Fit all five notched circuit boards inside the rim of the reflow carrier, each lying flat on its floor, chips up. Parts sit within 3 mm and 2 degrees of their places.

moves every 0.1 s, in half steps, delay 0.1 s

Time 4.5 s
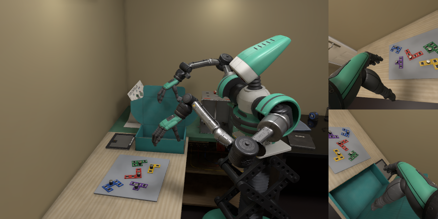C520 R509626646500600500403500476096t515488623i521606624m504606625r487607622l472604602e602577701 L505640537500600501597500524096t515512623i521394624m504394625r487393622l472396602e577622478

hold
Lm500502500
Li498500500m500519499r500511501l500502501
Li496500500m500544485r500542494l502524507
Li495500500m501555462r502564467l506554496
Lm502542456r503552448l507561468
Li498500500m502518468r502523455l504538454
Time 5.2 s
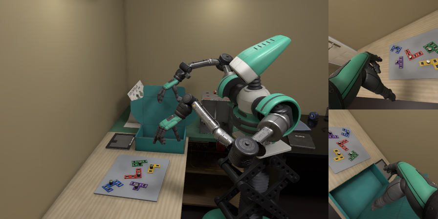C520 R509626646500600500403500476096t515488623i521606624m504606625r487607622l472604602e602577701 L505640537500600501597500524076t515512623i517395624m505447600r488449603l476436606e577622478

Lr501503476l502512463
Lm501501494l500501486
Li500501500m500500496r500500496l501500494
R500492500 L497502503500506500500t500494501i500506501
R500482500 L488504508500514500500t500489501i500511501
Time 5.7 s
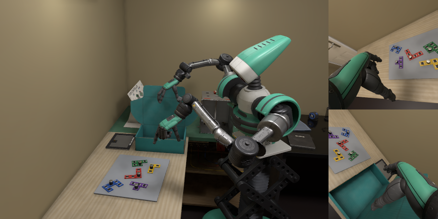C520 R509626646500600500403500476096t515488623i521606624m504606625r487607622l472604602e602577701 L505640537500600501597500524071t515512623i516396624m506456575r490460567l479462561e577622478

R500462500 L473512514500528500500t500488501i500515501
R500440500 L457520525500546500500t500487500i500514500
R500422500 L447524532500560500500t500487500i500513500
R501416502 L443526533500566500500t500487500i500513500
R499416502e486488494 L441528534501566502500t500487500i500506500
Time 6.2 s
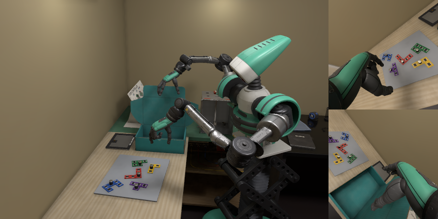C520 R509612646500600500403500476096t515488623i521606624m504606625r487607622l472604602e601578702 L496644543501600500599499488041t515493624i516417625m506456575r490460566l479461560e576624480

R498420501 L440528536502566501500t500495500i500505500
R500434500 L440526536502568501500t500497500i500503500
R500454500 L440526536502568501500t500498500
R500474500 L442526536501566502500t500501500i500501500
L442524536501564502500t500491499i500510499m500500498r500500499l500500499
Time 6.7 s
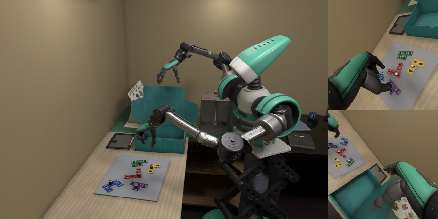C520 R509596646500600500403500476096t515488623i521606624m504606625r487607622l472604602e598574700 L480652552501600500575499434028t515484624i516425625m506456575r490460566l479461560e568625491

L452520529501552502500t500498500i499500500m500501500r500500501l500499500
L469514522501536502500t500491499i500507499m500500499r500500499l500500499
L484506511501520502500t500502500i500495500m500500501r500500501l500500501
hold
hold
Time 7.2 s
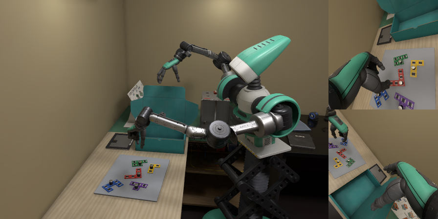C520 R509595646500600500403500476096t515488623i521606624m504606625r487607622l472604602e598574700 L471655557501600500548500412021t515478624i516428625m506456574r490460566l479461559e559619510

hold
hold
L499500498
L501500498 B500500499
L503500495 B500500498
L502500493500498500500 B500500497
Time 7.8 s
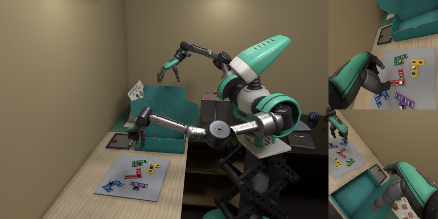C520 R509595646500600500403500476096t515488623i521606624m504606625r487607622l472604602e598574700 L471656557500600500548500412026t515481624i515425625m506456574r490460566l479461560e559619510

L502498491 B500500496
L503498489500498500500 B501500495
L504498486500498500500 B501500494
L504500484500496500500 B501501493
L503500482 B500501492
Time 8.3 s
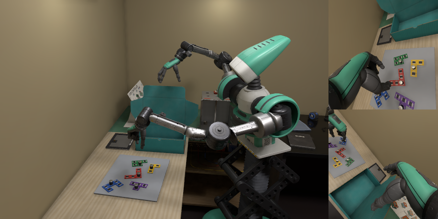C520 R510595648500600500402500478096t515488623i521606624m504606625r487607622l472604602e600574700 L471655557500600500549500413026t515481624i515425625m506456574r490460566l479461560e559620508

L505498482500496500500 B501501491
L506498479500496500500 B501500490
L506500477500496500500 B501500489
L506502477500496500500 B500500489
L507498475500494500500 B501501488
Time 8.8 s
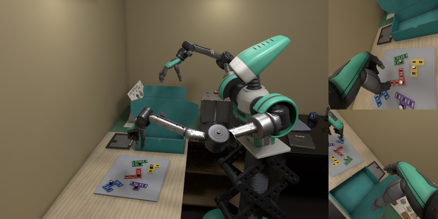C520 R512595652500600500402500481096t515488623i521606624m504606625r487607622l472604602e603574701 L471656557500600500549500413026t515481624i515425625m506456574r490460566l479461560e557622505

L511498472500494500500e510500470 B501501487
L509498468500494500500 B501501485
L507500467500494500500 B501500485
R501500502 L509500468500494500500 B502500484
L511500466500494500500 B502501483
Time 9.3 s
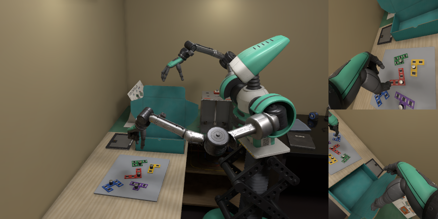C520 R515595657500600500401500486096t515488623i521606624m504606625r487607622l472604602e609574701 L471655556500600500549500413026t515481624i515425625m506456574r490460566l479461560e556623501

L510500464499494498500 B501501482
L509500460500492500500 B501501482
L511498459500492500500 B501501481
L513498459500492500500 B502501480
L513500459500492500500 B502501480
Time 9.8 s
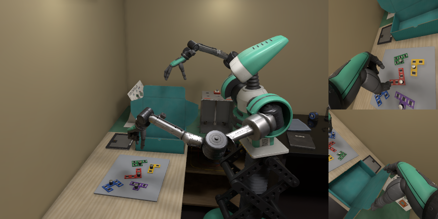C520 R520595664500600500400500493096t515488623i521606624m504606625r487607622l472604602e616574702 L471655556500600500549500413026t515481624i515425625m506456574r490460566l479461560e554625497

L512500457500492500500 B502501480
L512500455499492498500 B502501478
L513498452499490498500 B502501477
L514498454500490500500 B502501477
L513500452500490500500 B501501477
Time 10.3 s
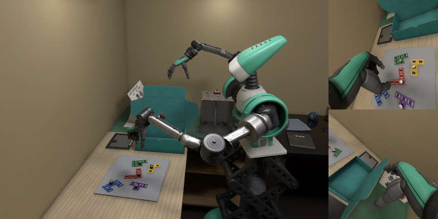C520 R526595671500600500400500501096t515488623i521606624m504606625r487607622l472604602e624574702 L471655556500600500549500413026t515481624i515425625m506456574r490460566l479461560e551627493

L513500450500492500500e524498460 B502501477
L515500450500492500500 B502501476
L515500450500490500500 B502501476
L514500448499490498500 B502501475
L514498448500490500500 B502501475
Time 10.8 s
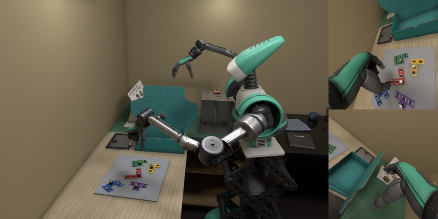C520 R533595679500600500400500509096t515488623i521606624m504606625r487607622l472604602e633574701 L472656556500600500549500413026t515481624i515425625m506456574r490460566l479461560e549627488

L516498447500490500500 B502501474
L516500447500490500500 B502501474
L515498446499490498500 B502501474
L515500446499490498500 B502501474
L515500446500488500500 B502501474
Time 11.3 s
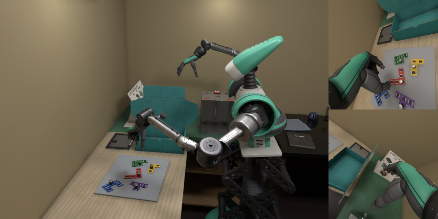C520 R541595687500600500402500519096t515488623i521606624m504606625r487607622l472604602e643574699 L472656556500600500549500413026t515481624i515425625m506456574r490460566l479461560e546627485

L515500446500488500500 B502501473
L515500446500490500500 B502501473
L515498446500490500500 B502501473
L517500443499490498500 B502502474
L515500444499490498500 B502502474
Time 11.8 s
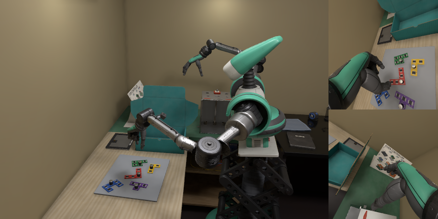C520 R551595694500600500404500528096t515488623i521606624m504606625r487607622l472604602e653574696 L472656556500600500549500413026t515481624i515425625m506456574r490460566l479461560e544625481

L515500446500490500500 B502501473
L515500446500488500500 B502501473
L516498447500488500500 B502501474
L516498447500490500500 B503501474
L515500446500490500500 B503501474
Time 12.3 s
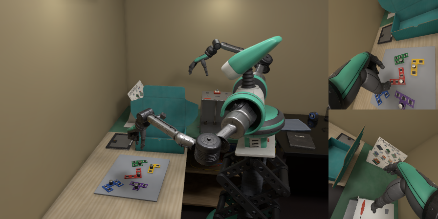C520 R561595700500600500407500537096t515488623i521606624m504606625r487607622l472604602e663574692 L472656555500600500550500413026t515481624i515425625m506456574r490460566l479461560e543620478

L514500448500490500500 B502501474
L514500448499490498500 B501501475
L516498447499490498500 B502501475
L516498449500490500500 B502501476
L515500450500492500500 B502501476
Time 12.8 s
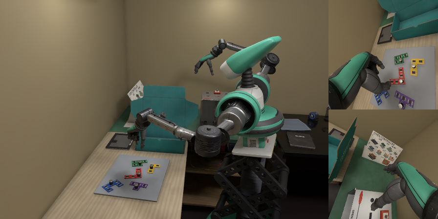C520 R571595705500600500411500545096t515488623i521606624m504606625r487607622l472604602e672574688 L472655555500600500550500413026t515481624i515425625m506456574r490460566l479461560e542610476

L513500452500492500500 B502501477
L513498452500490500500 B502501477
L514500454500490500500 B502501477
L514500454500492500500 B502501477
L512498457499492498500 B502501478
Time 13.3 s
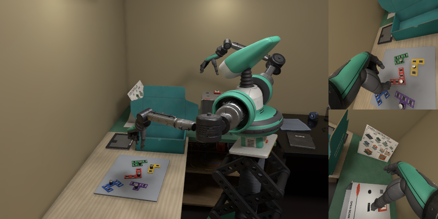C520 R580595709500600500415500553096t515488623i521606624m504606625r487607622l472604602e680574683 L472656556500600500549501413026t515481624i515425625m506456574r490460566l479461560e543597476

L510498457499492498500 B501501480
L510500457500492500500 B501501480
L512500457498492501500 B502501480
L511498459500492500500 B502501481
L510498464500492500500 B501501482
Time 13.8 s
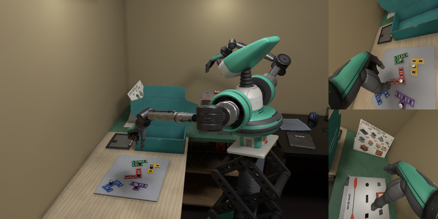C520 R589595711500600500419500559096t515488623i521606624m504606625r487607622l472604602e687574678 L472655555500600500549500413026t515481624i515425625m506456574r490460566l479461560e543588479

L508500464500494500500 B501501483
L511500466500494500500 B501501483
L509500468500494500500 B501501484
L509500468500494500500 B501500485
L508498471500494500500 B502500486
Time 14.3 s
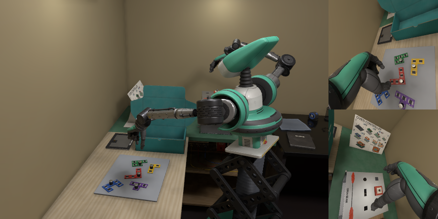C520 R596595713500600500423500564096t515488623i521606624m504606625r487607622l472604602e692574674 L472656555500600500549500413026t515481624i515425625m506456574r490460566l479461560e543584481

L507500473499494498500 B502500487
L507500475499496498500 B501501487
L505500476500496500500 B500501488
L506498477500496500500 B501501489
L506500479500496500500 B501500491
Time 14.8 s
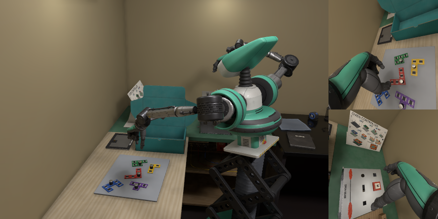C520 R602595714500600500426500567096t515488623i521606624m504606625r487607622l472604602e696574670 L471656555500600500549500413026t515481624i515425625m506456574r490460566l479461560e544581483

L506500484500496500500 B501500492
L504500486 B500500492
L504498486500498500500 B501501493
L502498487500498500500 B500501494
L502500487 B500500495
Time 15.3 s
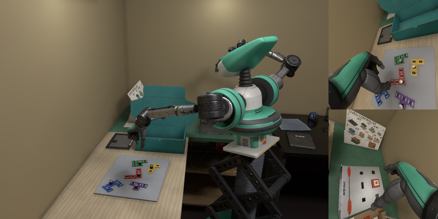C520 R605595714500600500428500569096t515488623i521606624m504606625r487607622l472604602e698574668 L472655555500600500549500413026t515481624i515425625m506456574r490460566l479461560e544580485

L502502491500498500500 B500500496
L503498495 B501500497
hold
L499500498
hold
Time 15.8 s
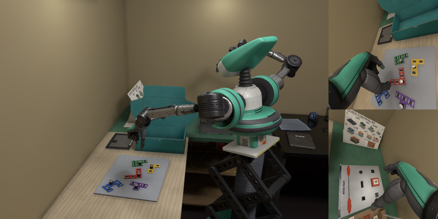C520 R607595714500600500429500570096t515488623i521606624m504606625r487607622l472604602e699574667 L471655556500600500549500413026t515481624i515425625m506456574r490460566l479461560e544580485

hold
hold
hold
hold
R498508501e498522513 L500508500e499514498
R498524501e494556531 L500524500e501536498
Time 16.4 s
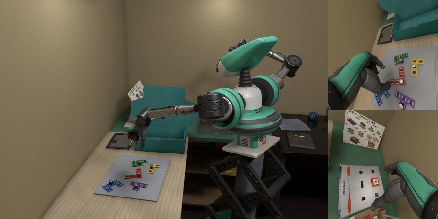C520 R606595714500600500429500570096t515488623i521606624m504606625r487607622l472604602e699574667 L471656555500600500549500413026t515481624i515425625m506456574r490460566l479461560e545580485

R497544503e491584540 L501542502499500498500e500554500
R497554505499500498500e489596541 L499554502e499560502
R497552503e487588533 L498552501e501556504
R498544501e487580527 L500544500e506552505
R501540498e488576524 L501540498e507552504
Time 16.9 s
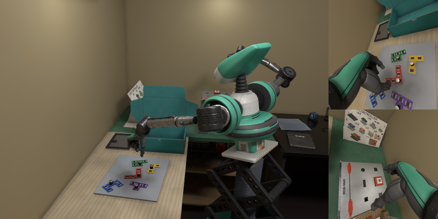C520 R606607715500600500429501570096t515488623i521606624m504606625r487607622l472604602e697594676 L471668556501600500549500413026t515481624i515425625m506456574r490460566l479461560e544592485

R503536497e488572522 L502536499e507550504
R503534497e487570520 L500534500e510550505
R503524497500500500500e483564520 L500524500e516552506
R503508497e486544517 L500508500501500502500e515538502
hold
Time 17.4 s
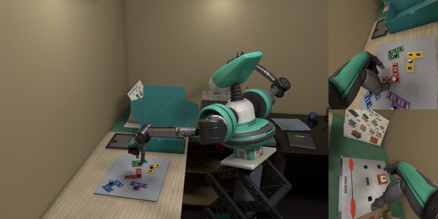C520 R606616715500600500429500570096t515488623i521606624m504606625r487607622l472604602e693612682 L471676555500600500549500413026t515481624i515425625m506456574r490460566l479461560e547605487

L501494498
R501502498500500500500
hold
L499504504499502498500
L499506517501508498500
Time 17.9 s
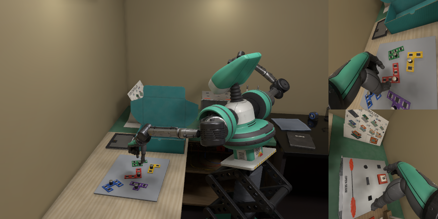C520 R606615714500600500429500570096t515488623i521606624m504606625r487607622l472604602e693614683 L471675555500600500549501413026t515481624i515425625m506456574r490460566l479461560e548607486

L497508534503520495500
L495516556505540488500
R500500500 L492524571505556482500
L489532564504566478500
L490532543502568479500
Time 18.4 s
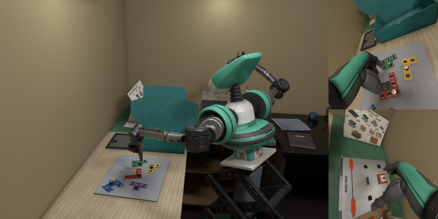C520 R607615714500600500429500570096t515488623i521606624m504606625r487607622l472604602e693614683 L471679568510599502519500402026t515481624i515425625m506456574r490460566l479461560e534614489

L492530509500570479500
L494528481498570478500
L494528452496568478500
L493528433492564481500
L495522435492550488500
